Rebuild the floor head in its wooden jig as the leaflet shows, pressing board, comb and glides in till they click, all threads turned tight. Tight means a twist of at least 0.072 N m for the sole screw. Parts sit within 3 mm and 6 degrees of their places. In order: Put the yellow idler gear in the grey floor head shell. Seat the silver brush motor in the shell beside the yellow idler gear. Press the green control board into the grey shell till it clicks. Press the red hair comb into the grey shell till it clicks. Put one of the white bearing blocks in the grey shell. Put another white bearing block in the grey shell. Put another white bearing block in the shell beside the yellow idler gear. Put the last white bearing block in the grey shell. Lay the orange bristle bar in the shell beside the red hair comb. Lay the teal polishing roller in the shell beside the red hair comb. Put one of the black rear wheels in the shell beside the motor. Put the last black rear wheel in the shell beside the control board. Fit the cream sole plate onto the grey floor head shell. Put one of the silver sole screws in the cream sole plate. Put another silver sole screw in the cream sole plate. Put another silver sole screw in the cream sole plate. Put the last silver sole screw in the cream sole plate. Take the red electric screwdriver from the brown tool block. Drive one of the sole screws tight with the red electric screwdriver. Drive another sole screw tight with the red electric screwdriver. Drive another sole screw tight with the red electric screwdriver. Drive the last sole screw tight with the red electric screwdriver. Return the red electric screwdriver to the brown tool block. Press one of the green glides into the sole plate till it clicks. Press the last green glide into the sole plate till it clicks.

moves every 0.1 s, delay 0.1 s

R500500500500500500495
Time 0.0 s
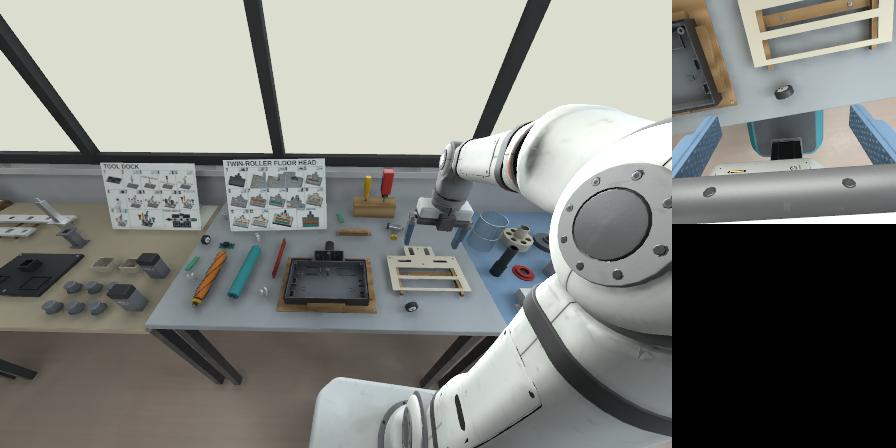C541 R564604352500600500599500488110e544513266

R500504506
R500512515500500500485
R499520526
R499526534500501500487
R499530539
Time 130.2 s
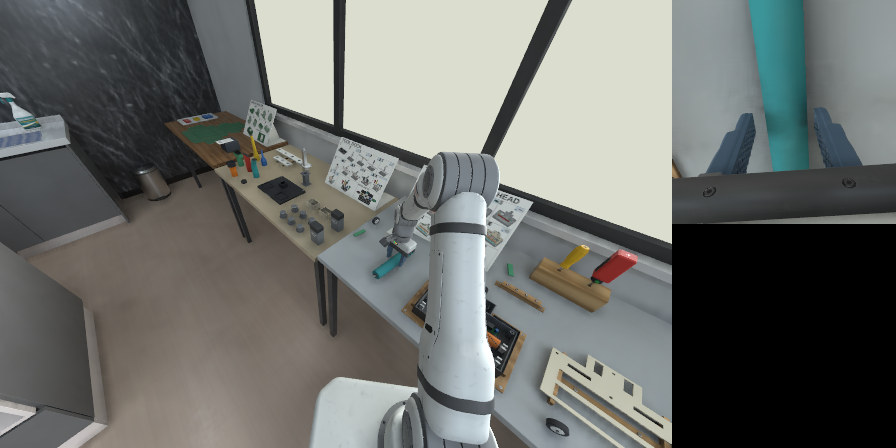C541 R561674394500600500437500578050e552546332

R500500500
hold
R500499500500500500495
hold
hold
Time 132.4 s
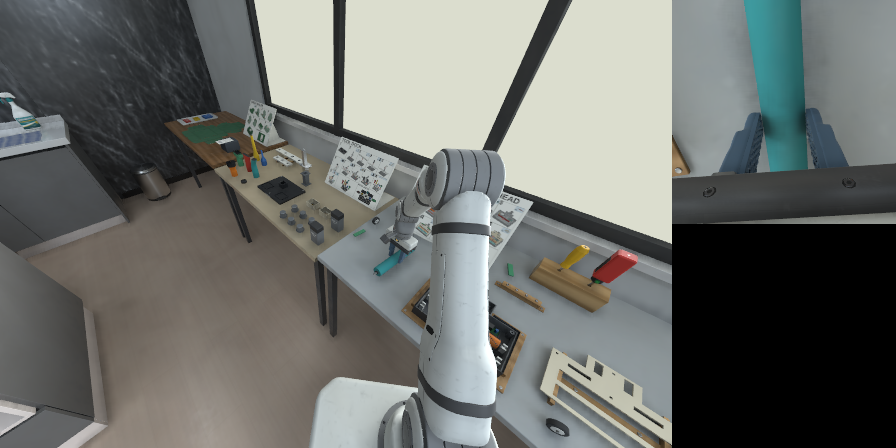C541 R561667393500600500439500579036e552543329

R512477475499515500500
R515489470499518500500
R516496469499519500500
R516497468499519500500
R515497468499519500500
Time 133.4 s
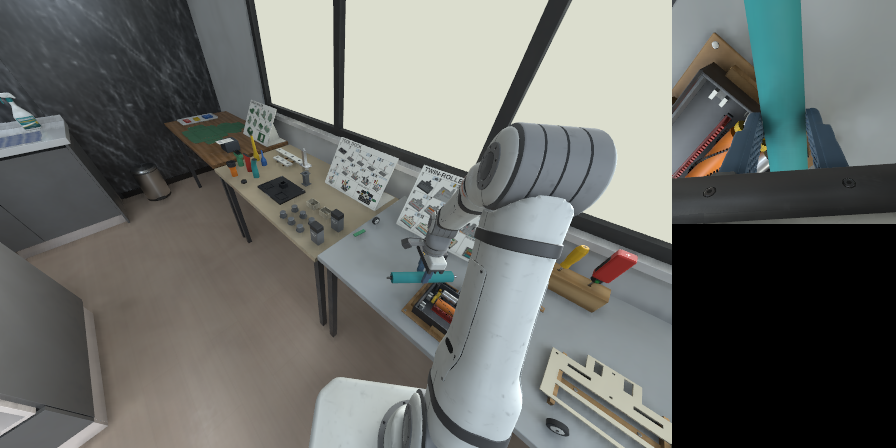C541 R576657362499600497500502600036e558527308

R515497468498519499500
R515497468498519499500
R515497468499519499500
R516497468499519500500
R516497468498519500500
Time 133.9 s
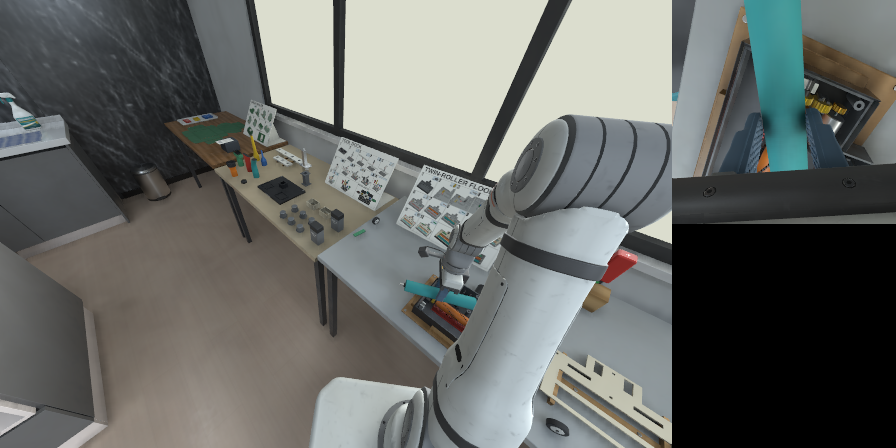C541 R585656345498600496535504594036e560523298

R515497469498519499500
R515497469498519499500
R515498469499518499500
R514506472499516499500
R511514478499513499500
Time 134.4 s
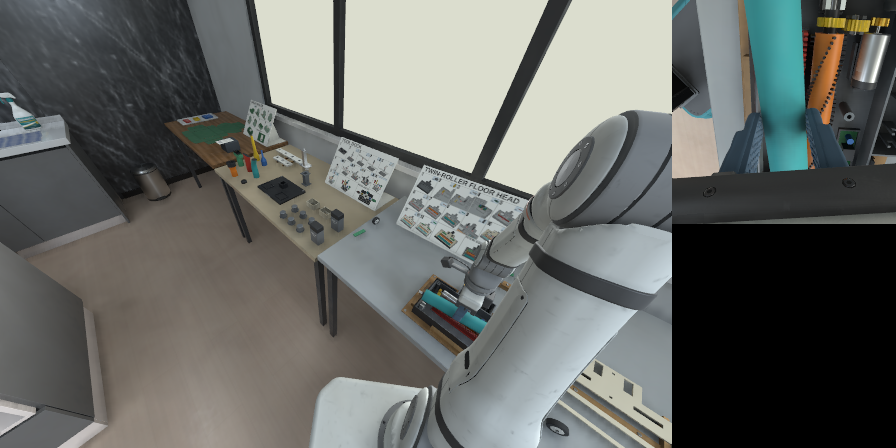C541 R593655328498600495565505576036e563520289

R506519487499508499500
R502518495
R500511499
hold
R500500500500500500500
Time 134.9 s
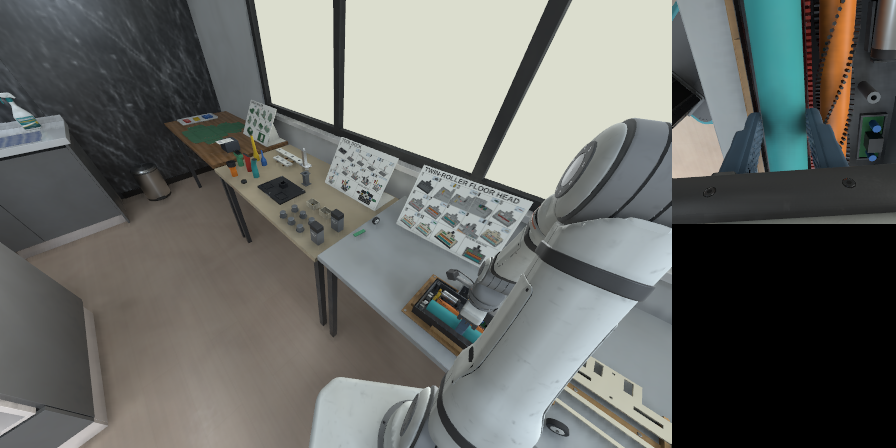C541 R595663323498600494572506569036e568522292

hold
hold
hold
R500504501
R500509501
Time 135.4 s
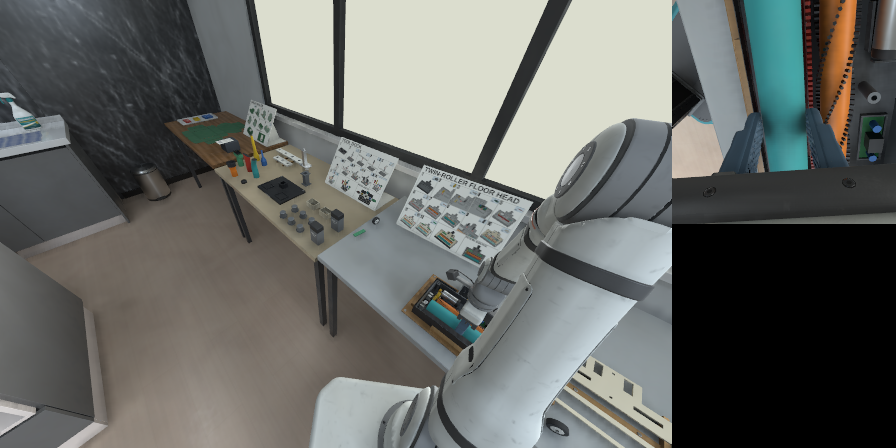C541 R595663324498600494572506569036e568523292

R500510501
R500507500499500500500
R500504500
R499503500
R498503501
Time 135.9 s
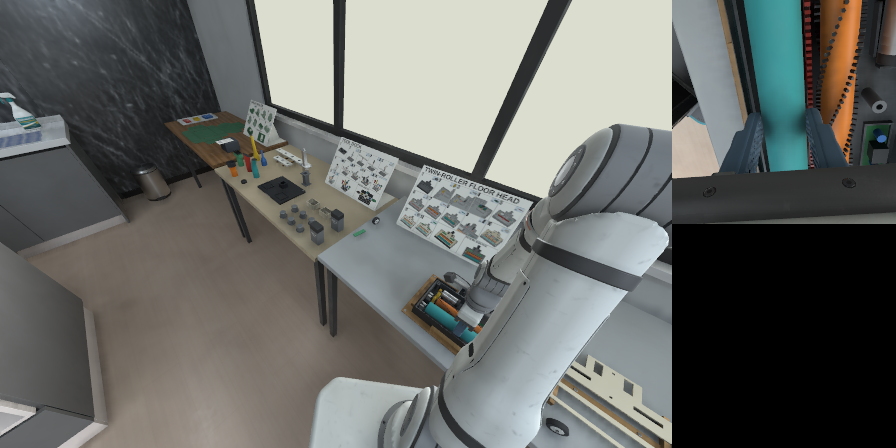C541 R595667324498600493572506569036e571525295

R497502502
R498501502
R500501501501500501500
R501502500502500502500
R501502499
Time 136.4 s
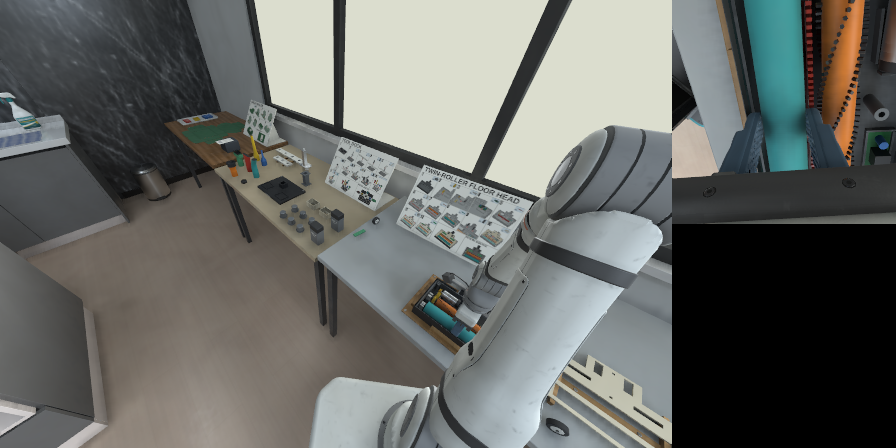C541 R594669325497600494572506569036e571525297

R500502499501500501500
R500503499
hold
hold
hold
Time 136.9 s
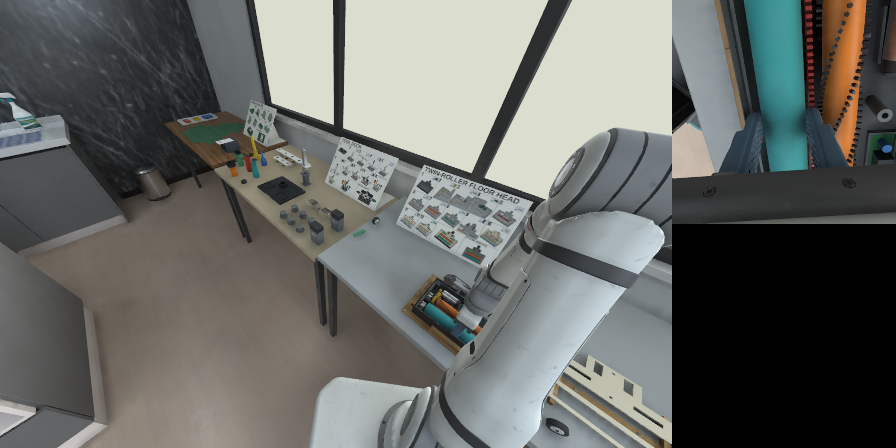C541 R595670324496600496572506569036e573526297

R500500500500500500510
R500500500500500500504
R500493500
R500481500
R505474491500499500500
R515477477501497500500
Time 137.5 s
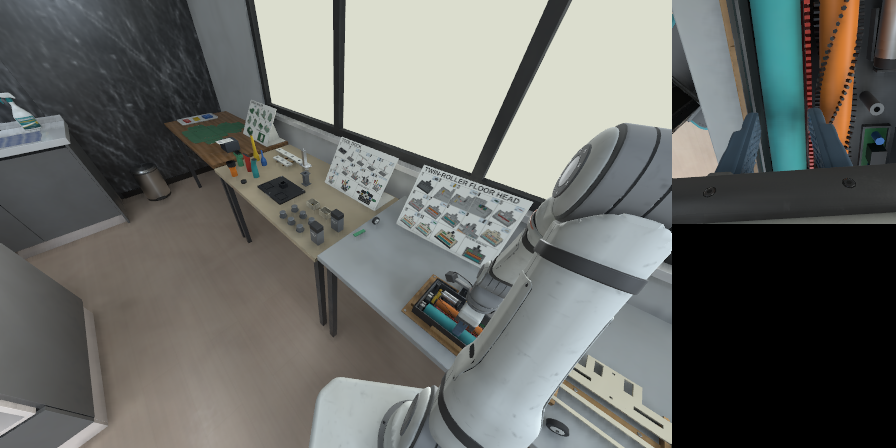C541 R595665324496600496572506569040e571524294

R524487466501496500496
R529497460501496499500
R530504457500496499500
R531507456500495499500
R531507456501495499495
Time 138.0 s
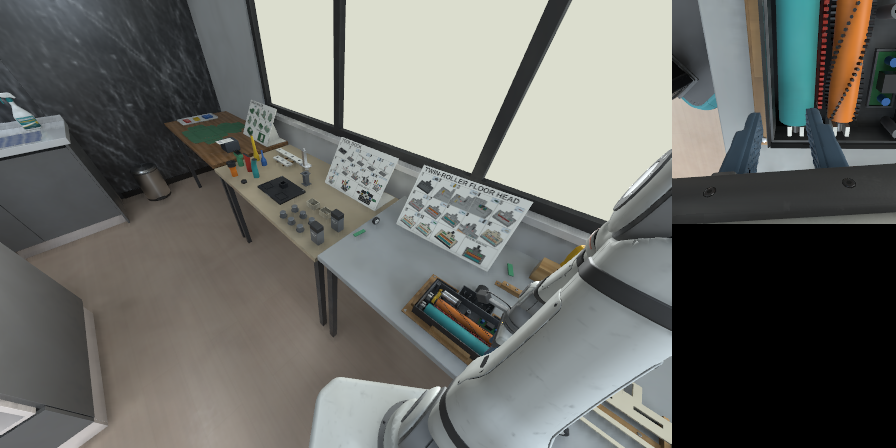C541 R608661305497600498567504574036e572520281

R530506456501495498500
R530506456500495498500
R531506457500495499500
R530506459500496499496
R527505463500497498500
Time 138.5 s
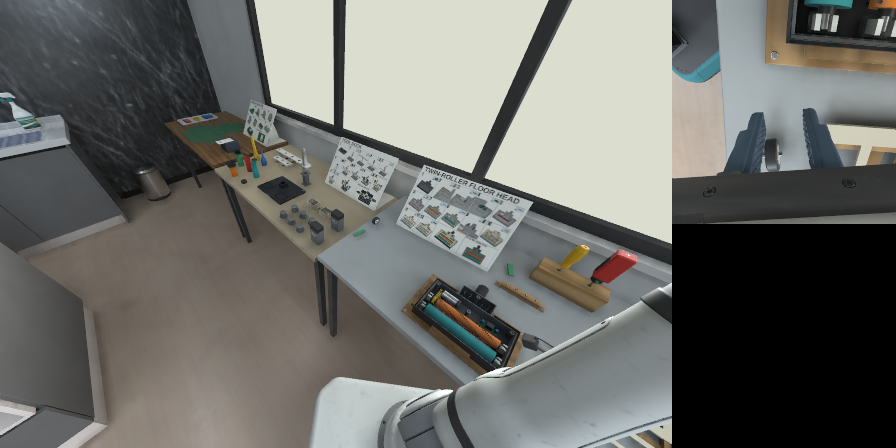C541 R624664281498600500560501580028e583522271

R521504471500497498500
R515503479
R510502487499498500500
R505501494
hold
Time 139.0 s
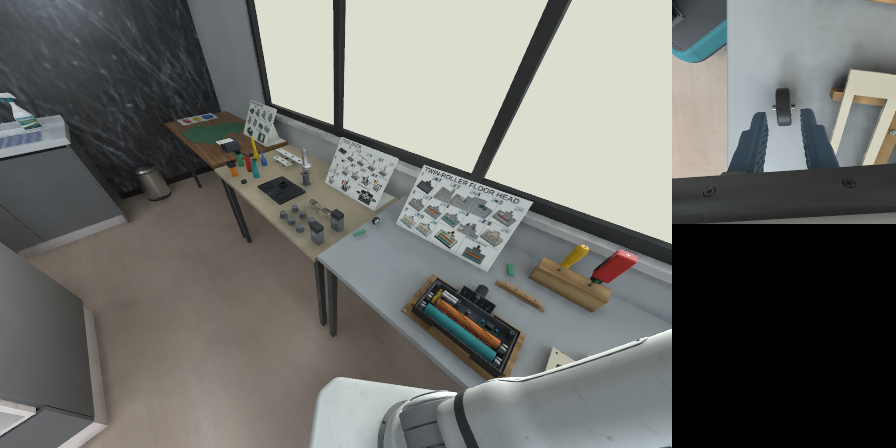C541 R633666269499600500556500583027e589525264

hold
R500509500500502499500
R501516499500503499500
R501516499
R500512499
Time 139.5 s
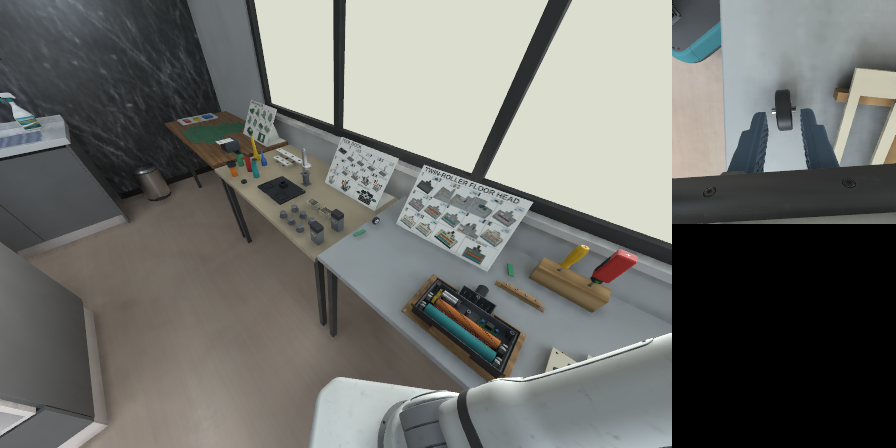C541 R633670269500600500558500581027e592527265

R500506500
R500502500
hold
R500500500500500500496
R500500500
hold
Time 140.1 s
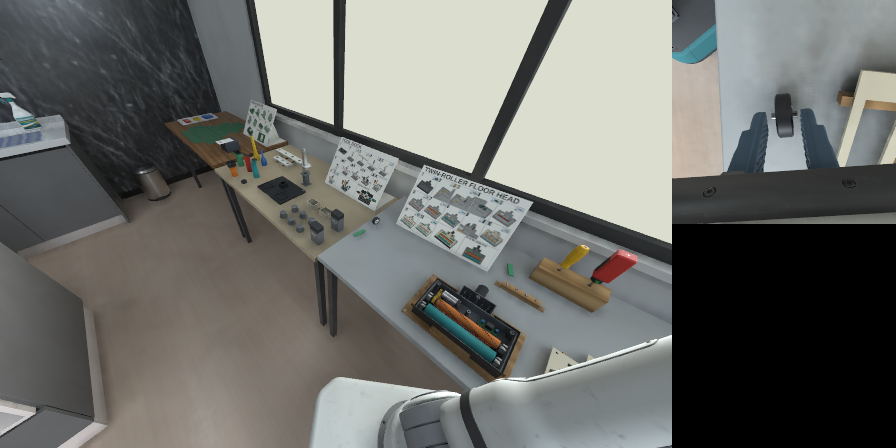C541 R633673269500600500558500581027e596529265

R500500500500500500496
hold
R500500500500500500496
hold
R500499500500500500496
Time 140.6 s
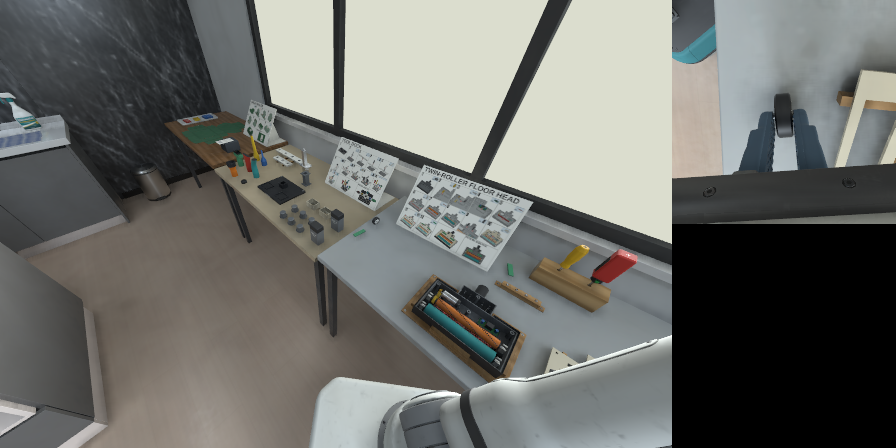C541 R633673269500600500558500581015e596529265

hold
R500500500500500500496
hold
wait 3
R499487503500502500500
R499474507500504500500
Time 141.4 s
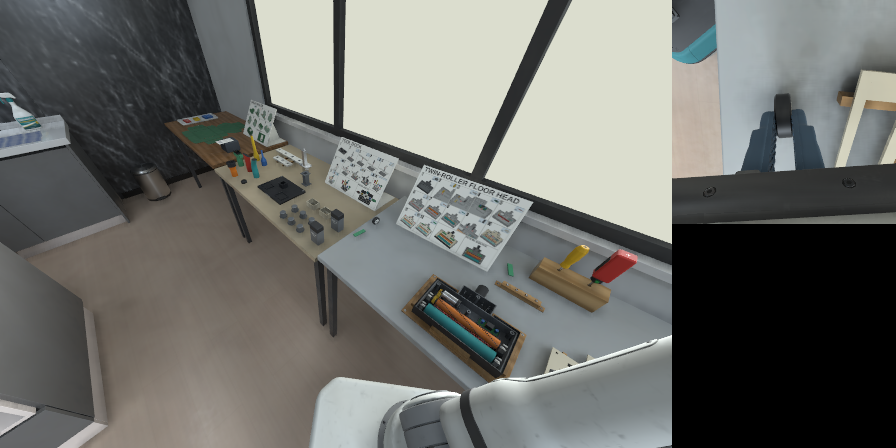C541 R633673269500600500558500581013e596529265

R496470516500509500500
R495474525501515500500
R494483530501518501500
R493490531500518501500
R493494532500518500500
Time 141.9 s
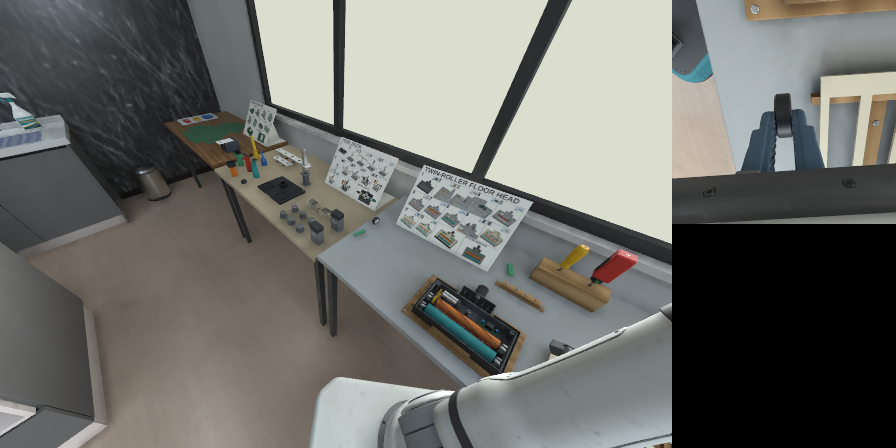C541 R631660279500600500573500568013e583522268

R494495532501518500500
R493495531501518500500
R494494531501519500500
R494494532500519500500
R493495531500518501500
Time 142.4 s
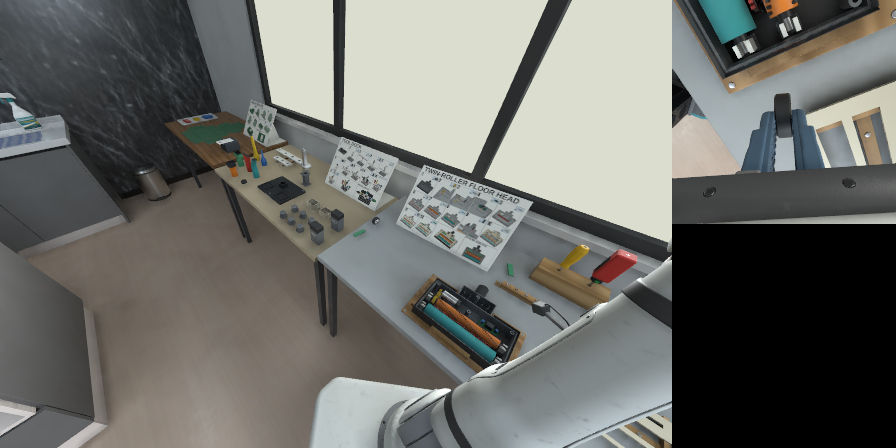C541 R628657296500600500592500540013e579521275

R493495531501518501500
R494495531501518500500
R493495531500519500500
R493495531500519500500
R493495531501518500500
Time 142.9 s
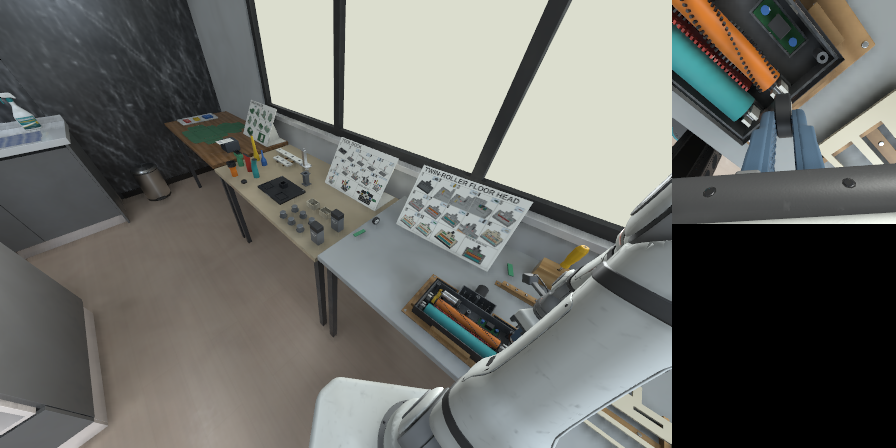C541 R624654312500600499600500506013e576522281

R494494531501518500500
R494494532501518500500
R493495532500518501500
R493495531500519501500
R494495531500519500500
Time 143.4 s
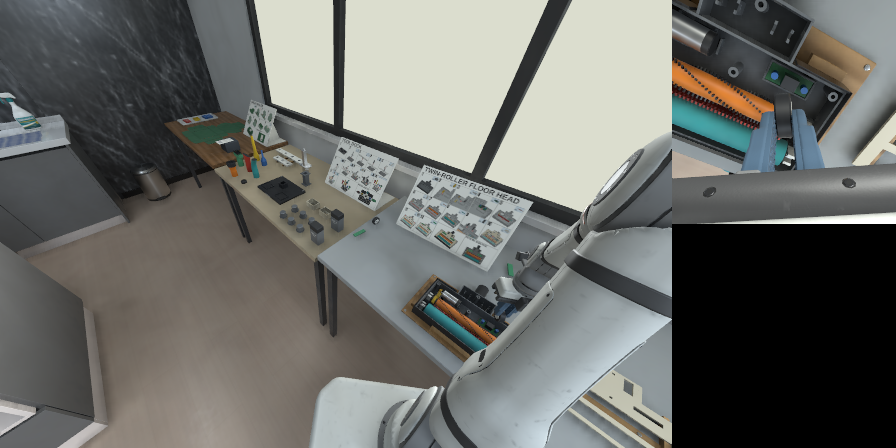C541 R621652329500600500596500473013e575523288

R494495531501518500500
R493495531501518500500
R493497531501518500500
R494502531500518500500
R495513526500515500500
